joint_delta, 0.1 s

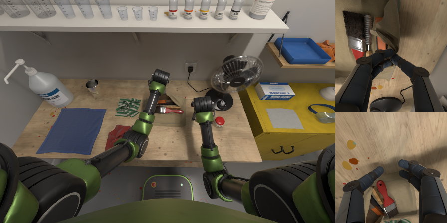R joints -10 2 120 -16 -84 -159, 506 -175 978, 1 0 -100, -97 25 -1, 29, tips 0 -24 146, 12 22 147, -12 23 146. L joints -20 28 86 -15 -71 -161, 681 33 1003, 10 0 -100, 100 -1 10, 0, tips 0 8 146, 12 -4 147, -12 -5 147. Torso joints 686. Base. Head 0 58. Camera 103 -1 1677, 53 0 -85, 0 -100 0

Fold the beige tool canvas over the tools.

R500500500500500500501t500500500i500500500m500500500 L509534447508510495500t500478488i500517491m500516491 B500500500
